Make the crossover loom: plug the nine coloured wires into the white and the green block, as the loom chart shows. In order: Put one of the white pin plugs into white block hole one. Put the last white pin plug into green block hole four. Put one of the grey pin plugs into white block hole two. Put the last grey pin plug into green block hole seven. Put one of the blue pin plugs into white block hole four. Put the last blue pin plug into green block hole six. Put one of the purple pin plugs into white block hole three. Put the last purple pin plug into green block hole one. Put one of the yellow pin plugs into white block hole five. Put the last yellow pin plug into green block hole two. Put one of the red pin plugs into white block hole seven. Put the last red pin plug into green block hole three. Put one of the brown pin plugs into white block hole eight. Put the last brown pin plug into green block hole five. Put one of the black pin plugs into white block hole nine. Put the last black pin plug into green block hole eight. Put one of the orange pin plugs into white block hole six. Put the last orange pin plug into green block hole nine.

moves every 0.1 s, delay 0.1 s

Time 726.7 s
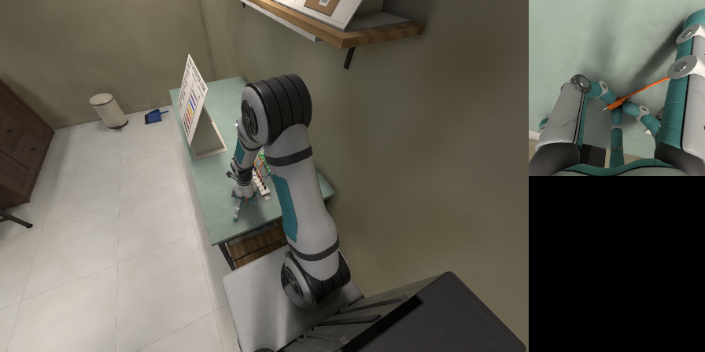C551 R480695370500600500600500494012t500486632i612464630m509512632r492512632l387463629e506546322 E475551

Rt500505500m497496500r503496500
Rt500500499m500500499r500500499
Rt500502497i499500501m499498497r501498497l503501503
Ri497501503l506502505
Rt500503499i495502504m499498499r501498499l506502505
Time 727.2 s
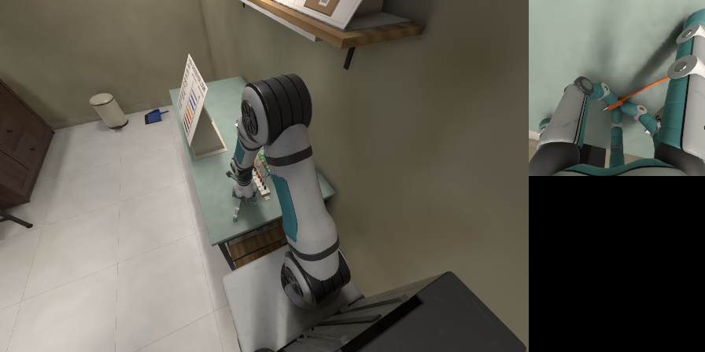C551 R480695370500600500600500494009t500488632i611464631m508511632r493510632l388463630e506546322 E475551

Ri495502504l506502505
Ri496501503l506502505
Ri494502505l506502505
R501499499t500502498i494502505r502497498l506502505
R500493498t500503498m498497498
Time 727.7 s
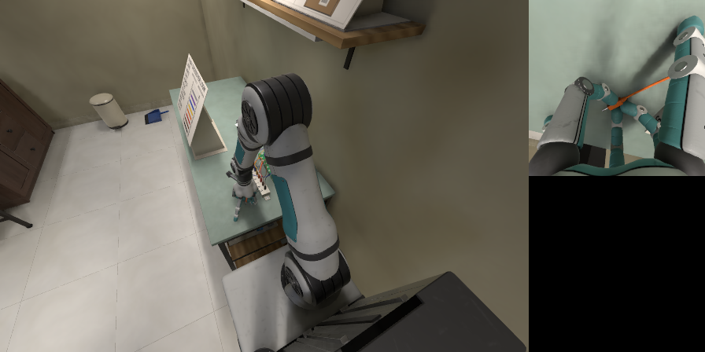C551 R480695370500600500600500494009t500489632i606466635m508511632r493510632l393465635e506546322 E475551

R498488495500501500500
R495486491500502500500
R493488487500503500500
R491491485500504500500i499500501
R489492484500505500500
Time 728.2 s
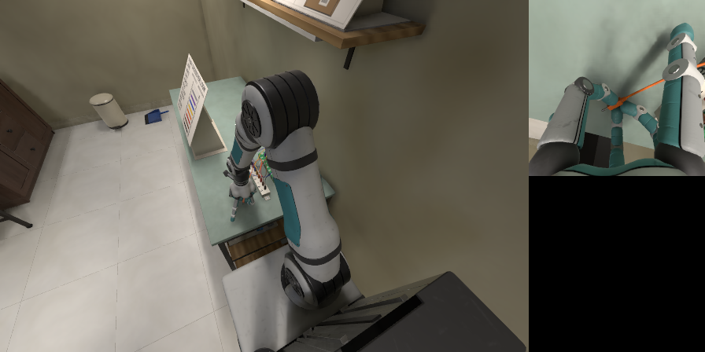C551 R476689364500600500599500489008t500489632i602467639m508511632r493510632l398467639e506542315 E475551

R487493485499505500500
R486494487499505500500
R483495491500504500500
R482496494500503500500
R484498495
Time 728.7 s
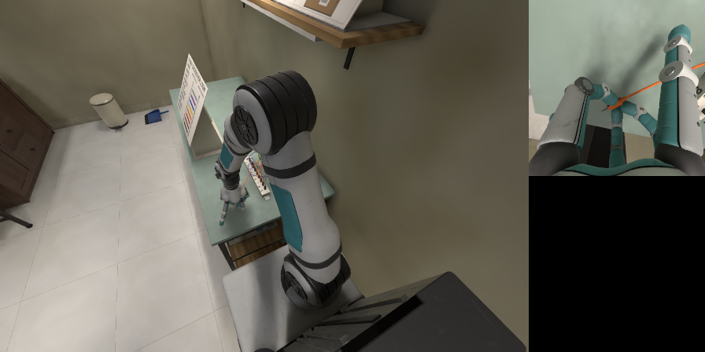C551 R467686358501600500598499481008t500489632i600467640m508511632r493510632l398467639e503541311 E475551

R487498497500501501500
R493498498
hold
hold
hold
hold
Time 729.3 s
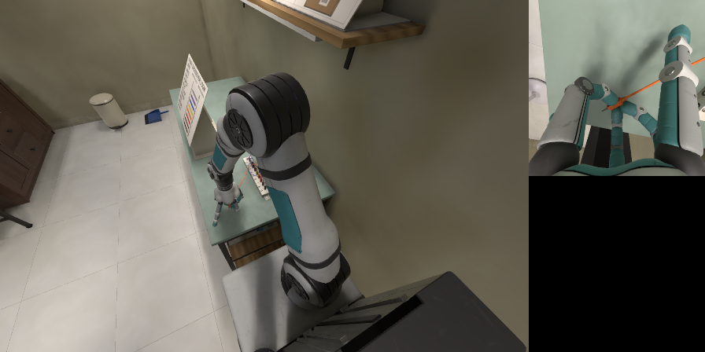C551 R463686357500600500598500480008t500489632i600467640m508511632r493510632l398467639e502541311 E475551

R499498503500491500500
R497497507500480500500
R496496510500471500500
R496496511500464500500
R499496510500460500500
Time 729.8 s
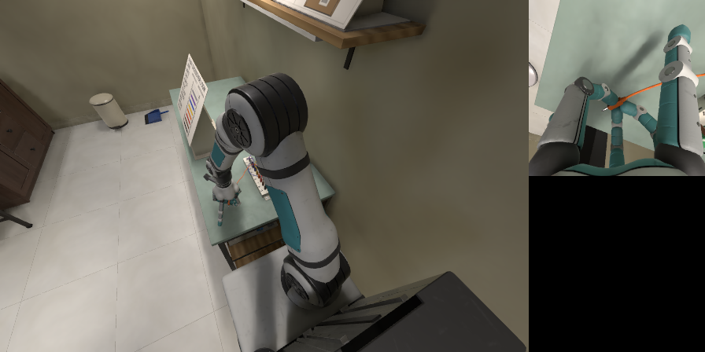C551 R461684361500600500598500522008t500489632i600467640m508511632r493510632l398467639e501542312 E475551

R503496509500459500500
R505495508500458501500
R507496506500458500500
R509496505500459500500
R511496504500459500500
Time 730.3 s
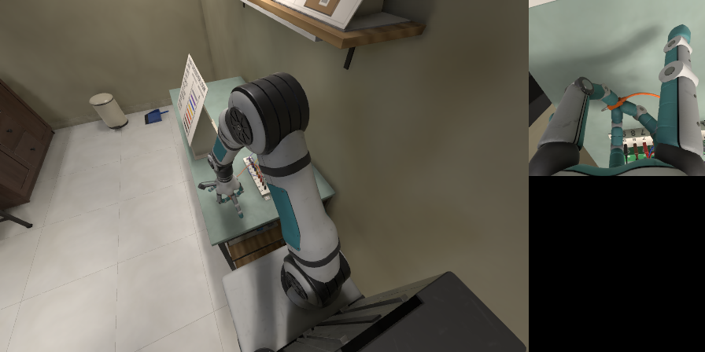C551 R463683366500600500552500585008t500489632i600467640m508511632r493510632l398467639e503542313 E475551

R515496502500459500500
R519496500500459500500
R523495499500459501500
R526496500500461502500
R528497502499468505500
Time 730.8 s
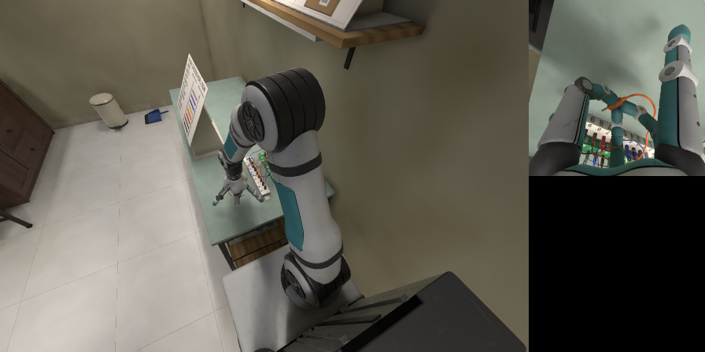C551 R474681366499600500477500597008t500489632i600467640m508511632r493510632l398467639e509539312 E475551

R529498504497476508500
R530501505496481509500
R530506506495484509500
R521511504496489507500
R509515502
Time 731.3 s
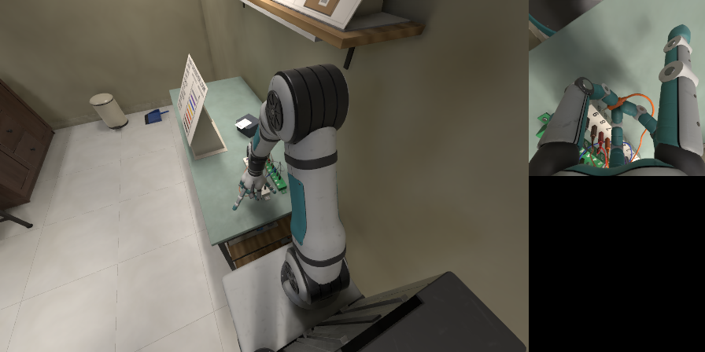C551 R488683369484598490445500583008t500489632i600467640m508511632r493510632l398467639e517540317 E475551

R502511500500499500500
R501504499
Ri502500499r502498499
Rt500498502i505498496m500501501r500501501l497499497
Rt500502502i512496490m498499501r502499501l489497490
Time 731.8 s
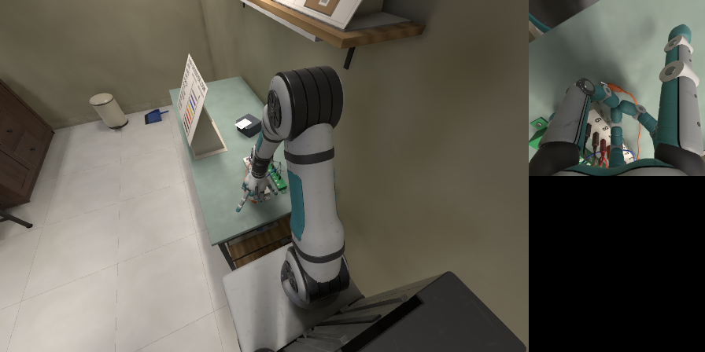C551 R488686369484598489444500583004t500491631i602467639m507509631r493508632l398467638e516542320 E475551

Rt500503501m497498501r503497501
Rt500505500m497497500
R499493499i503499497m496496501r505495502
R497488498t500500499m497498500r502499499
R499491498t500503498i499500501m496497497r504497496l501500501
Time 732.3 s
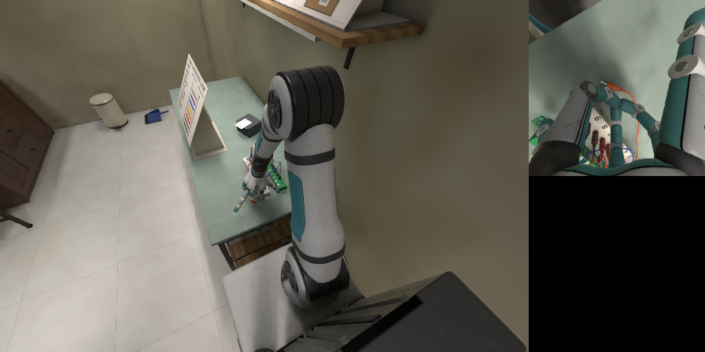C551 R488684368484598489444500583000t500493634i612464630m507506635r494506636l387464629e517540318 E475551

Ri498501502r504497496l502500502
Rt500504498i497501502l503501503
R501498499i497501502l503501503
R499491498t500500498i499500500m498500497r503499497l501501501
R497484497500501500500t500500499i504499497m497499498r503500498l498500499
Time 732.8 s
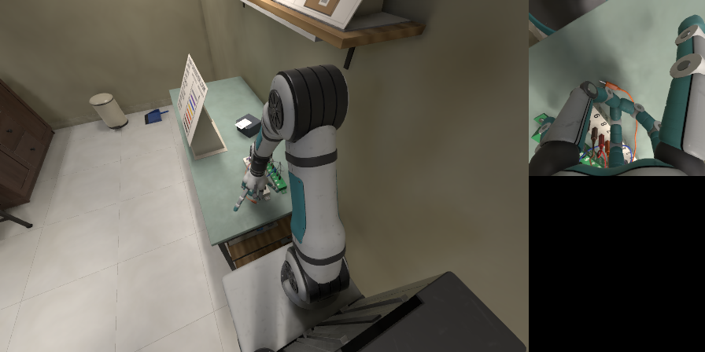C551 R487682368484598489444500583000t500494633i607465634m507506634r494505634l391464632e517540316 E475551

R497483495501508498500t500495500i505498496m500502499r500503498l497499497
R498487494502517496500t500492500i504499497m502505499r498506499
R499493492503525495500t500489500m504508499r496508499
R500498491502530493500t500489500m505509500r494509500
R500499491501531493500t500493500l498499498
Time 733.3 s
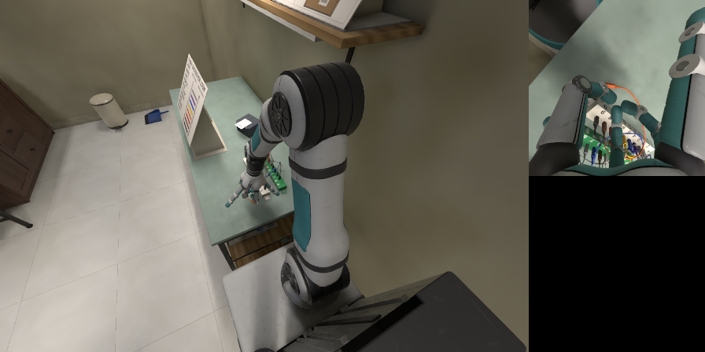C551 R486677365490600497477500597018t500482633i613463629m510513633r490513633l391465633e517536307 E475551

R501500492501532493500l498499498
R501500493501526494500r499502500
R501499495500518496500l496499496
R501499498499510498500
R501499500500503499500l497499498
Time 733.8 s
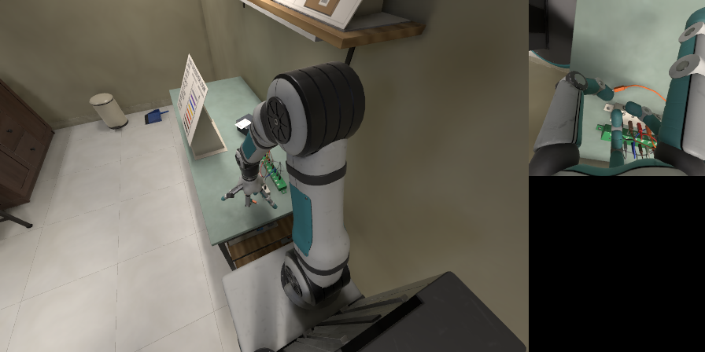C551 R486677362500600500519500598026t500479632i613463629m513517633r487517633l392465633e516535305 E475551

hold
Rl496499496
R501500499l497499497
hold
Rt500501500m499499499r501499500
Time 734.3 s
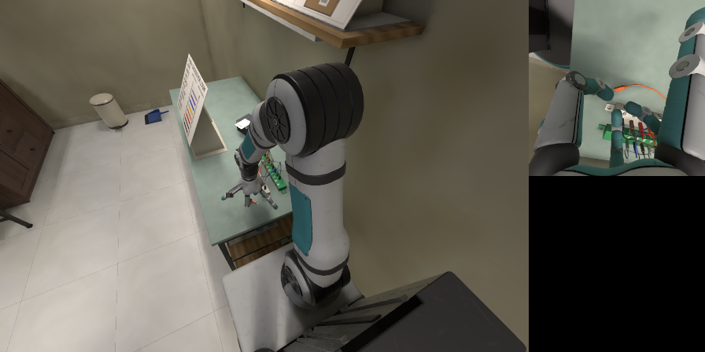C551 R486677362500600500519500598026t500479633i613463629m513517633r487517633l388464630e516535305 E475551

R502504501500506500500
R504510504500515500500t500503498i498501502m498497498r502498498l503501503
R506517507500524500500t500502500i500500499m499499500r501498500l499500500
R507522508500531500500t500501499i499500500m499499499r501499499l501500500
R506521507500529501500t500499501i501499499m500501501r500500501l499500499
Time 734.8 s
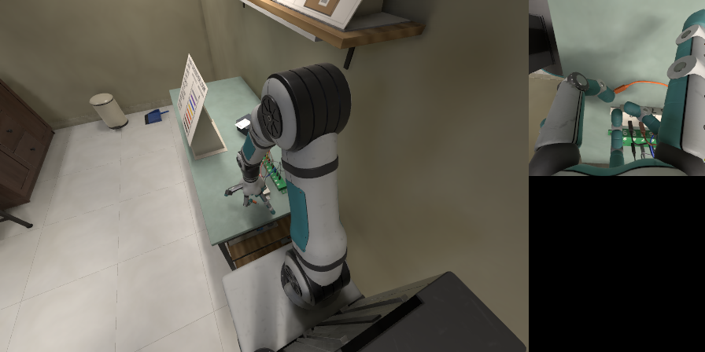C551 R488684365500600500551500586021t500481632i610464632m511515632r489515632l388464630e513538312 E475551

R505516505500521501500t500500501i502499498m500500501l498499498
R503513502500512500500i504499496l498499498
R502511500l497499497
R501510499l499500499
R500510498
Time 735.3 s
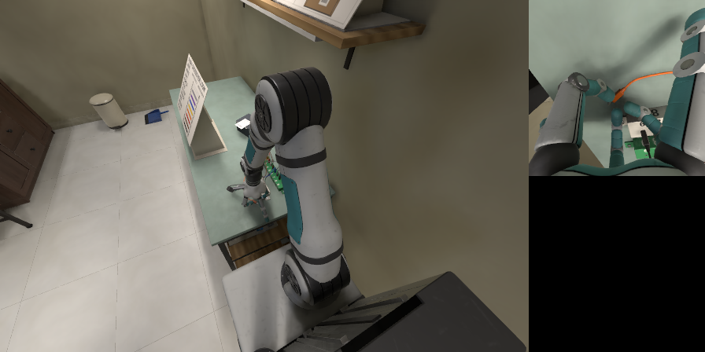C551 R489692366500600499568500573022t500481633i613464629m511515633r489516633l387463629e511542319 E475551

R498506496
R495501493
R494499491
R494499491
R496500495
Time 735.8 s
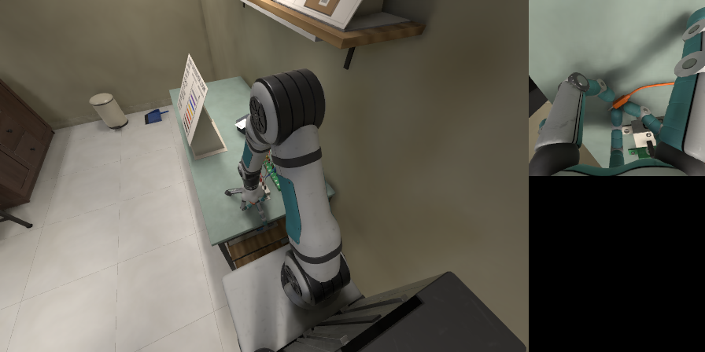C551 R486694363500600500568500573022t500481633i613463629m511515633r489516633l387464629e509543318 E475551

R498500498
hold
hold
hold
R501499502500497500500
R500500505500494500500
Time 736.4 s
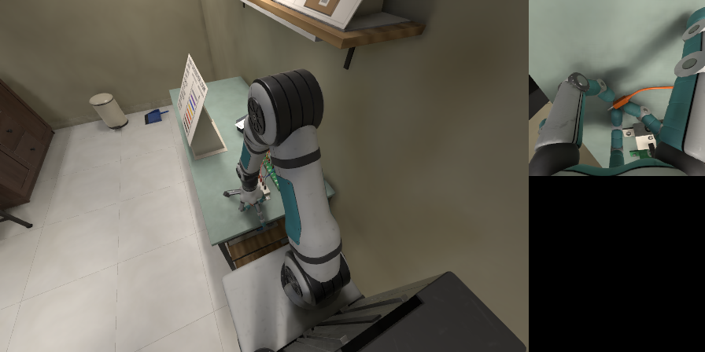C551 R486694362500600500567500574022t500481633i613463629m511515633r489516633l387464629e509543319 E475551

R500501504500495500500
R500502501
hold
hold
Rt500502500m499498500r501498500
Rt500505500m497496500r503496500
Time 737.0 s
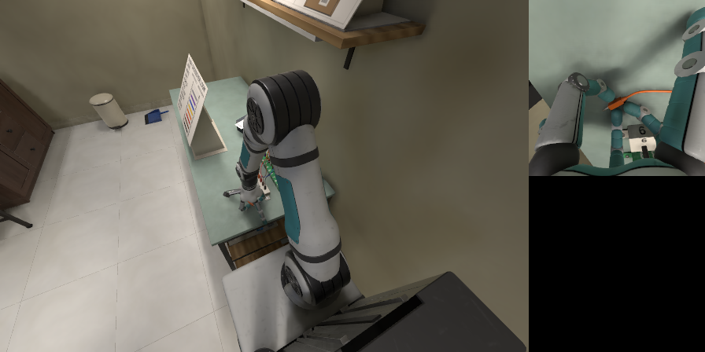C551 R485695364500600500563500578021t500482633i613463629m511515633r489515633l387464629e508543320 E475551

Rt500505500m497496500r503496500
Rt500505500m497496500r503496500
Rt500505500m497496500r503496500
Rt500505500m497496500r503496500
Rt500501499m500499499r501499499
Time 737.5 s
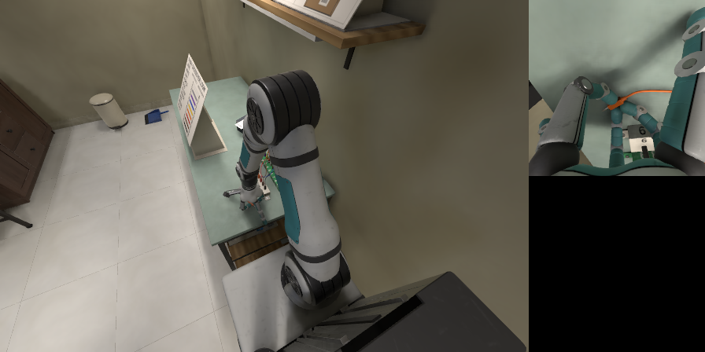C551 R485695364500600500563500578009t500488633i613463629m507510633r492510633l387464629e508543320 E475551

R501501499t500502497i496501503m499498497r502498497l503501503
Ri495502505l506502505
Ri494502505r501498498l506502505
Ri494502505l506502505
Ri494502505l506502505
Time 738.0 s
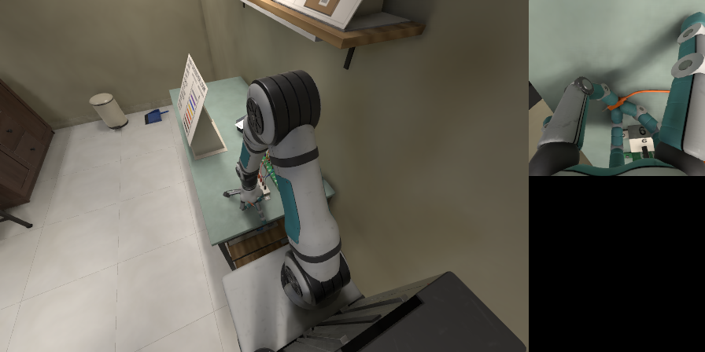C551 R485695364500600500563500578008t500488632i608465633m507510632r493510632l392465634e508544320 E475551

hold
R501499500t500503498i494502505m498497498
R499492499501502500500r502497498
R497485498501505500500i494502505l506501504
R493481497500511500500i494502504l505501503
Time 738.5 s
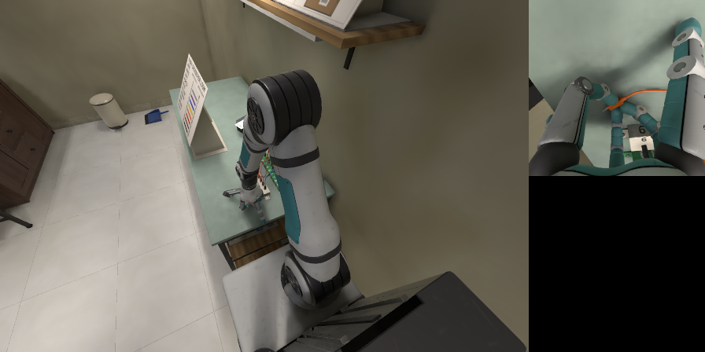C551 R485693363500600500565500576008t500489632i603467637m507510632r493510632l397467638e509542317 E475551

R488480497500518500500l505501503
R483480497500526500500l505502503
R480479495500532500500i496501502l505502503
R479478494500533500500i495501503l505502503
R479479494500532501500
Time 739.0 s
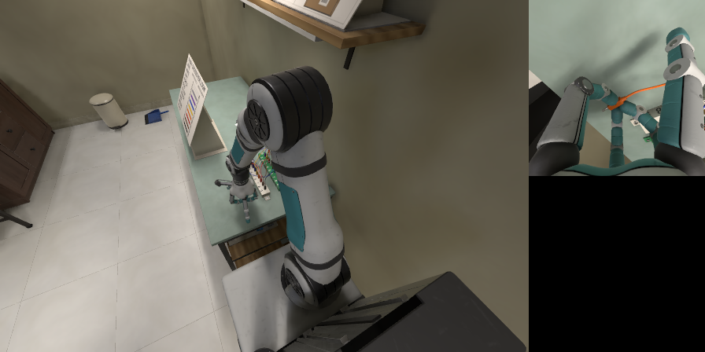C551 R476682362500600500592499539008t500489632i597469642m507510632r493510632l405469642e509538309 E475551

R481480494500528501500i496501502l503501502
R483480493500523500500
R484481492500518500500
R486482492499516501500i498501501
R487482491499515501500i498501501l499500499
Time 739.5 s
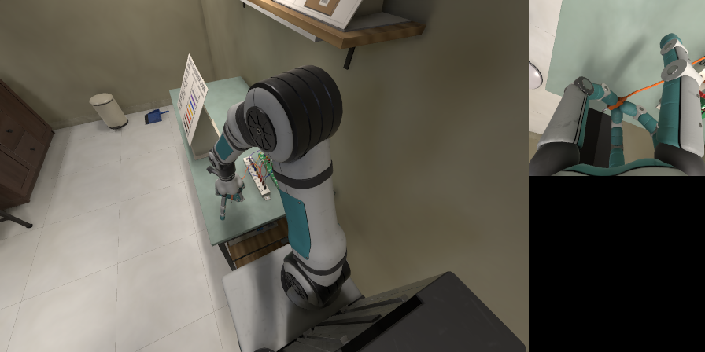C551 R465671358500600500600500494008t500489632i592470644m507510632r493510632l408470645e510535302 E475551

R486482491500514500500
R485481491500513500500
R486482491500513500500i499500500l502500501
R487482491500513500500
R487482492500513500500
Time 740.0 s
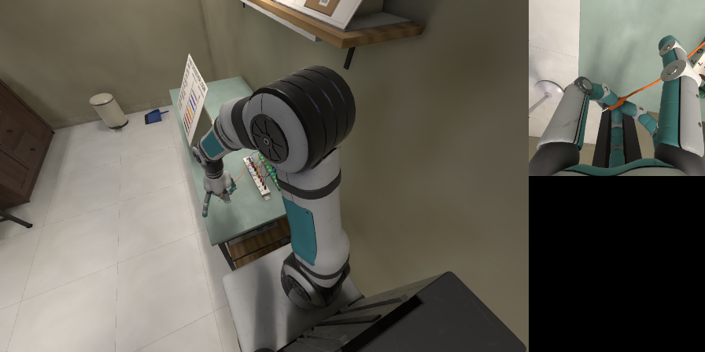C551 R457661353500600500595500468008t500489632i589471645m507510632r493510632l408470644e512533296 E475551

R488484493500511501500
R491488494499509501500
R496493497
R500498499500501500500
hold
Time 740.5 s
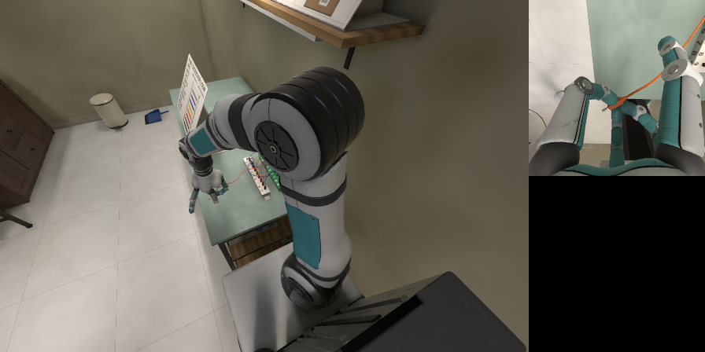C551 R451655350500600500588500453008t500489632i589471645m507510632r493510632l410470645e512533294 E475551

hold
hold
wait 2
R502510502500497500500
R502521504500495500500
R502526506500494500500
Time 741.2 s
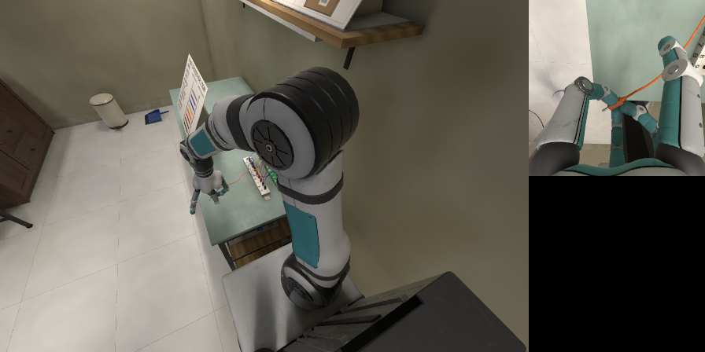C551 R452660351500600500590500457008t500489632i589471645m507510632r493510632l410470645e510534297 E475551

R502527506500493500500
R503528506500490500500
R504528507500487501500
R508525508501480501500
R512522508501471500500
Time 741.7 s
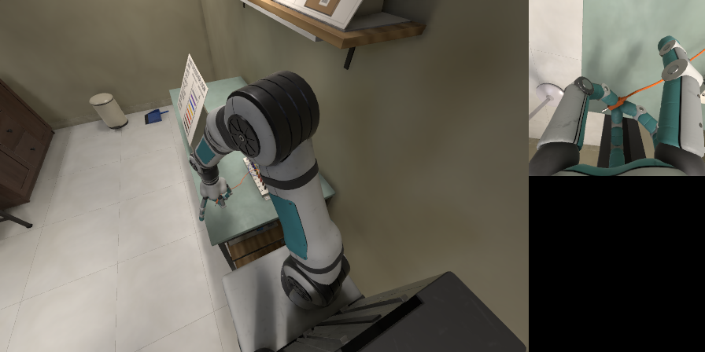C551 R454676355500600500598500480008t500489632i589471645m507510632r493510632l410470645e503539306 E475551

R515518508500464500500
R517515509500459501500
R518510508500457501500
R519506507501457500500
R519501507501457500500
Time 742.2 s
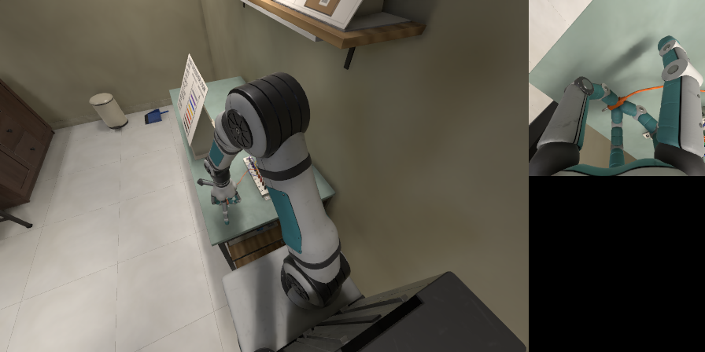C551 R462684360500600500584500554008t500489632i589471645m507510632r493510632l410470645e503541311 E475551

R519497507500457500500
R519496506500458500500
R517496505500462500500
R513497504500472500500r501496497
R509498502500482499500
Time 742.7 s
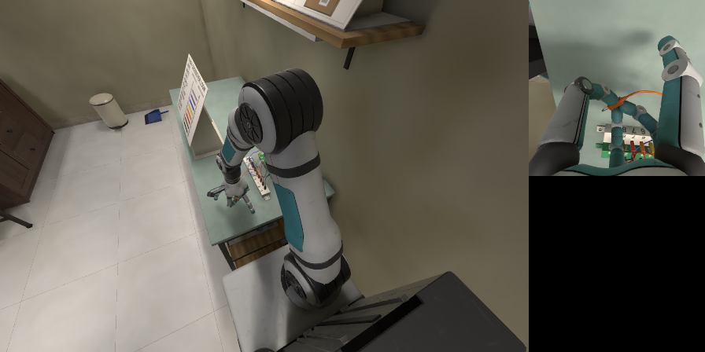C551 R471682363499600500527500596008t500489632i589471645m507510632r493510632l410470645e507540311 E475551

R505498501501491499500
R502498500501497500500
hold
hold
R505499501500492500500
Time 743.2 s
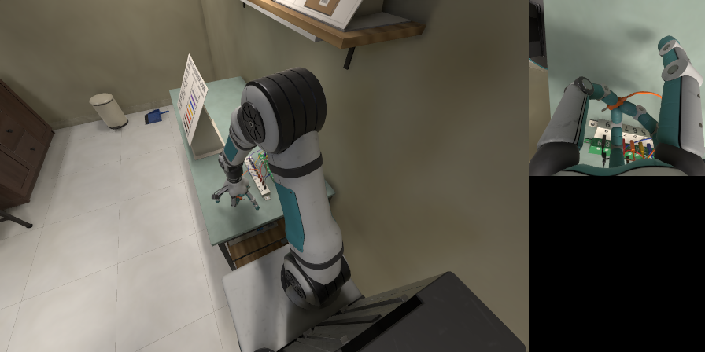C551 R472682364500600500519500598008t500488632i589471645m507510632r493510632l410470645e507539311 E475551

R510497502500481500500
R516496504499472501500
R519496505499467502500
R520496506499469504500
R520497506499475506500
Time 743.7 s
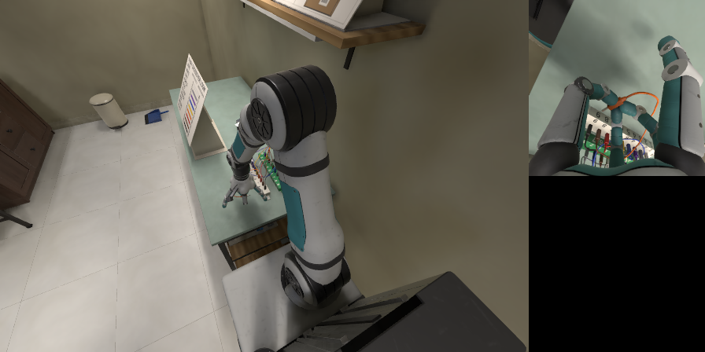C551 R480681366497600498469500595008t500488632i589471645m507510632r493510632l410470645e512538311 E475551

R517498505498484506500
R513499503497490505500
R513504504496490506500
R515508505496489507500
R511512503498493505500
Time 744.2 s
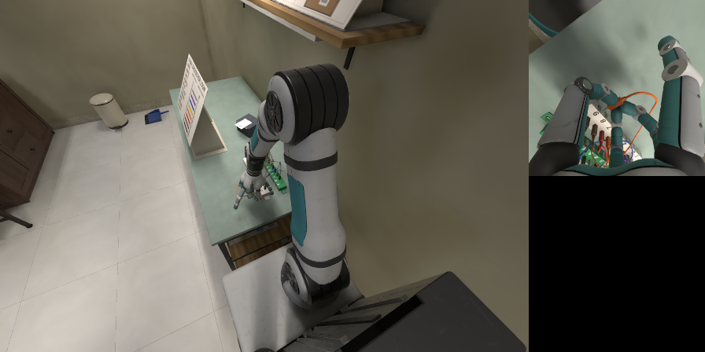C551 R488682369486599490446500584008t500488632i589471645m507510632r493510632l410470645e517540316 E475551

R504514500499497502500
R501509499
hold
hold
R503505501t500502499r502497497
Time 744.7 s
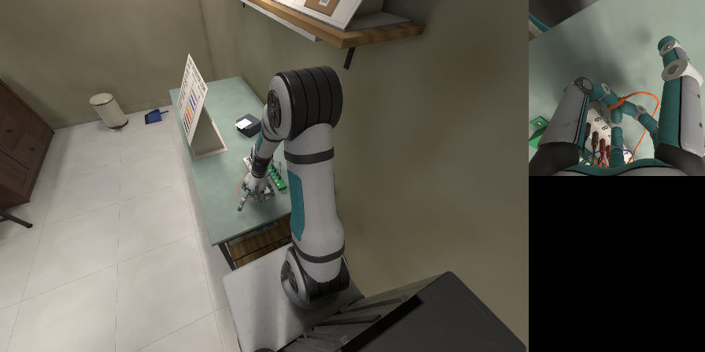C551 R488686369484598489444500583008t500488632i589471645m507510632r493510632l410470645e516542320 E475551

R504511503i502499499m499497498r502498498l499500499
R505508504t500501500i505499498l496499498
R506505503t500502499i507498497m499498499r501499499l494500497
R506502502502500499500i507498496m499499499l491499495
R506498502504500496500i506498496l492499495
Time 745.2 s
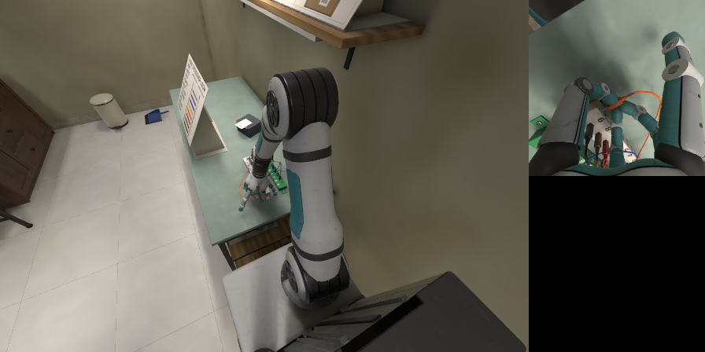C551 R491689371488599491444501583008t500488633i596469642m507510632r493510632l405468642e516543322 E475551

R505494501506500492500i506498496l493499496
R505492501507500490500i505498497r500498499l495499497
R505492502508500490500i504499497l496499498
R506494503508500489500t500501499l497499498
R506495503508500488500i502499498
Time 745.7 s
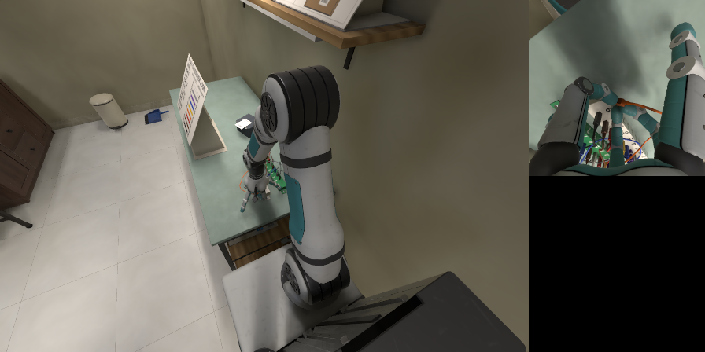C551 R494686373507600505444500583008t500489632i602467637m507510632r493509632l397466637e513540316 E475551

R506496503508500488500t500501499r501500500
R507498503507500490500i502499499l499500499
R506499503506500491500
R504499502504500494500
R502499500
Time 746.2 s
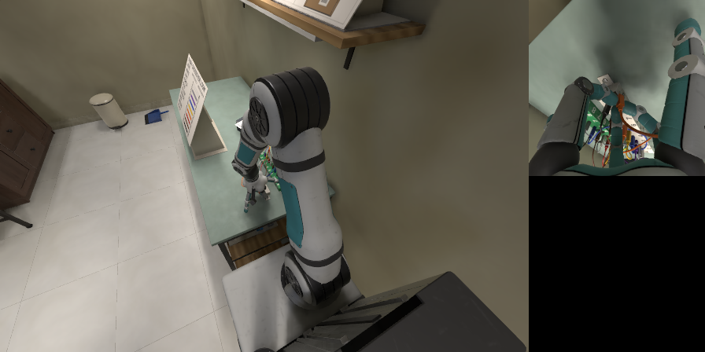C551 R497685375524596516444500583007t500489632i605466636m507510632r493509632l396466636e509541315 E475551

hold
hold
R498493498t500502499i501500499m499498499r501499499l499499499
R496486496t500504497i499501501m497496497r503497497l501500500
R497478497499500502500t500507495i496501503m495494495r504495495l504501503
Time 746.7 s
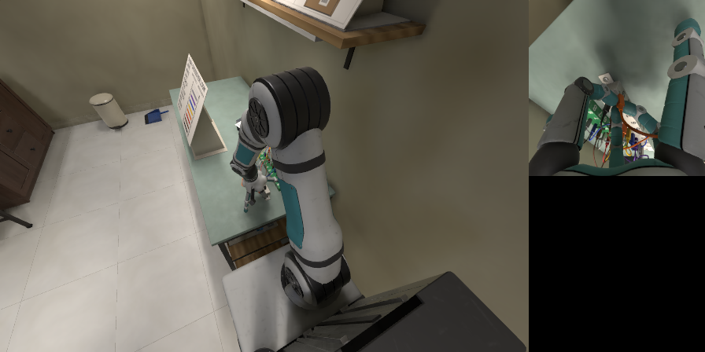C551 R496682374524596516444500583007t500489632i605466636m507510632r493509631l396466636e510539312 E475551

R500470499497500504500t500508494i494502504m495493494r504494495l506502504
R502462501494500508500t500508494i494502504m495492494l506502504
R502458502492500512500t500508494i494502504l506502504
R502457505492502513500i493502504r503499499l506502504
R502458507492503511500i494502504l506502504
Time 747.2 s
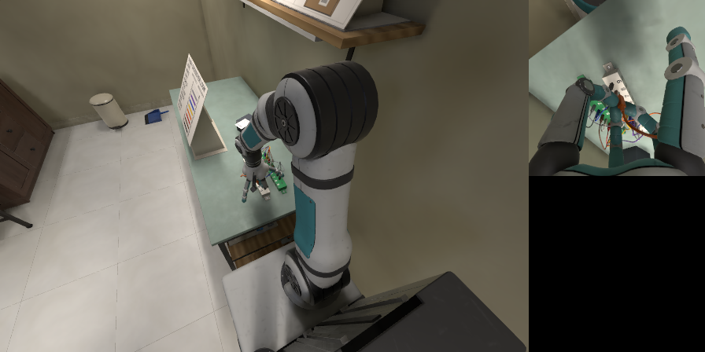C551 R495662375508600506445500583003t500491632i596469642m506511633r495504628l404469642e520533300 E475551

R503458511495505508500i495502503m495491493l506502503
R504459515497507505500
R504461517498508502500
R505462518499511500500
R508465518500520500500
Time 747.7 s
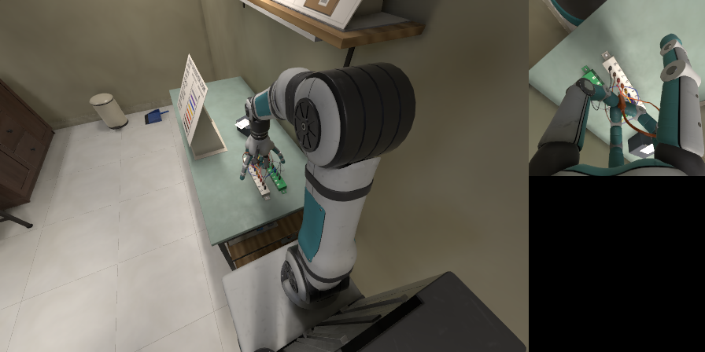C551 R497640383500600500458500591003t500491632i592470644m506511633r495504628l410471645e524532296 E475551

R511471516500530500500i499500500m495491494r502499499l501500500
R514483510500538500500m495490493r503499498
R516495504500542500500t500508494i499500500
R516500502500543500500i498500501
R516501501500543499500
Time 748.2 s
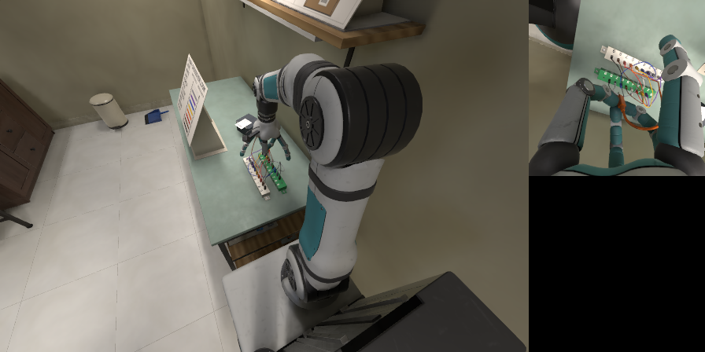C551 R504632388499600500528500596003t500491632i590471645m506511633r495504628l411471645e526532296 E475551

R517503501500543499500
R517506501501542500500
R521516500501536501500
R524527499501529501500
R524534499501519501500
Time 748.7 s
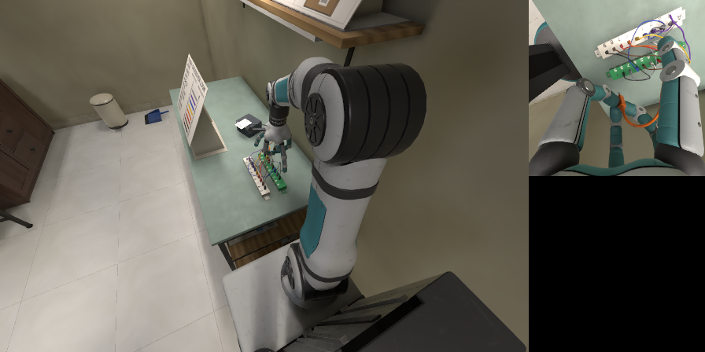C551 R514639389499600501585501553003t500491632i589471645m506511633r495504628l411471645e527532298 E475551

R521536499501511501500
R517536499501506501500
R513535499501504501500
R509533498
R505531498500501500500
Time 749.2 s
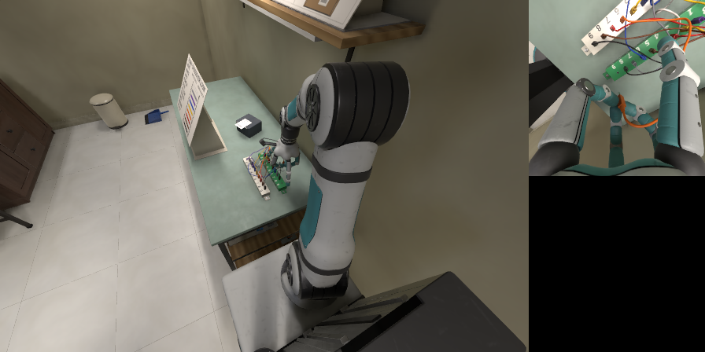C551 R522660388497600502591502542003t500491632i589471646m506511633r495504628l411471645e528535307 E475551

R502531499
R501530499501500500500
R501526499
R501519499
R501510499
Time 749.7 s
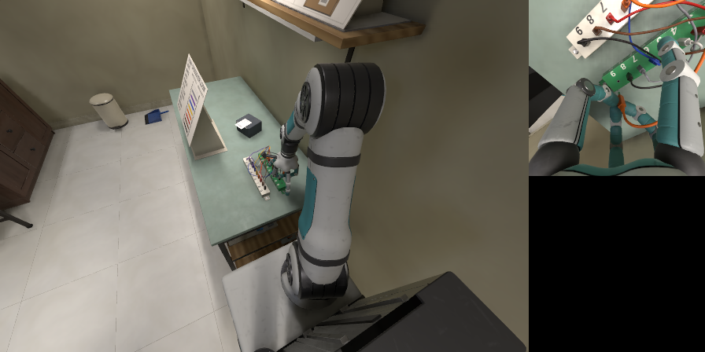C551 R523675388497600502591502541003t500491632i589471646m506511633r495504628l411471645e528539317 E475551

hold
hold
hold
hold
hold
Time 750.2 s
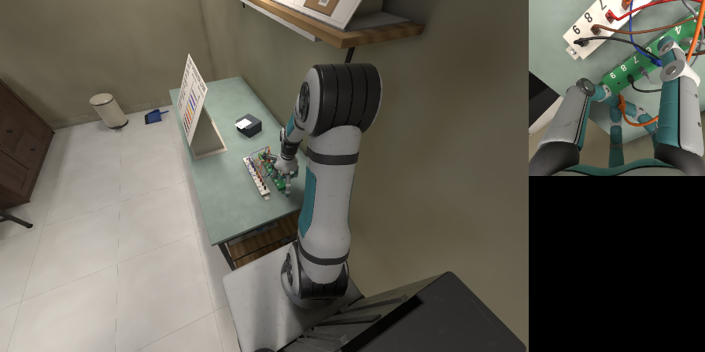C551 R523676388497600502591502541003t500491632i589471646m506511633r495504628l411471645e528539317 E475551

hold
R498506499503501499500
R495512498506501498500
R496512498505500498500
R499509498504500499500
R501507499
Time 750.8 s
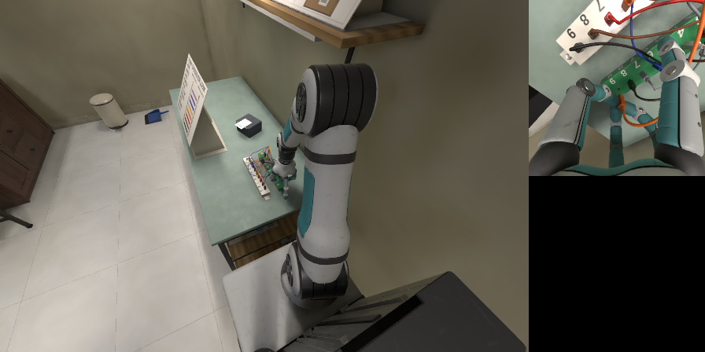C551 R521680388500600508591497541003t500491632i589471646m506511633r495504628l411471645e527540318 E475551

R503505499
R504503500
R503503499
R502503499
R501503499
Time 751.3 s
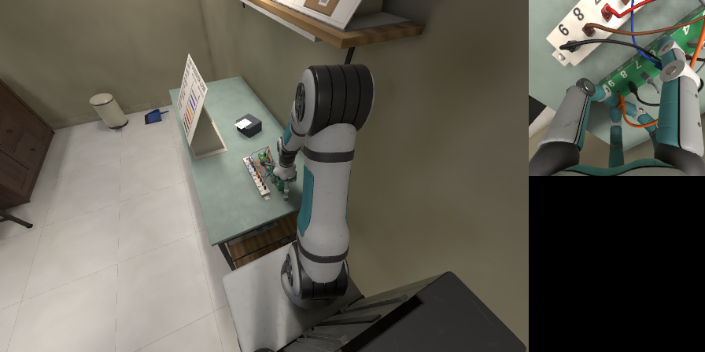C551 R522683388500600510591496540003t500491632i589471646m506511633r495504628l411471645e527541320 E475551

R500504499
R500505499
hold
hold
hold
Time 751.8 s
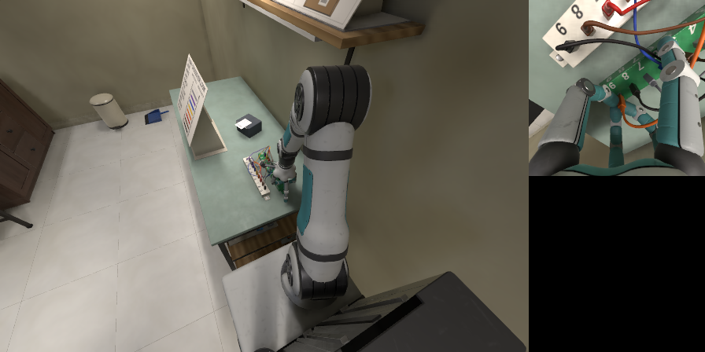C551 R522685388500600510591496540003t500491632i589471646m506512633r495504628l411471645e527541321 E475551

hold
R501502500
R501504500
hold
hold
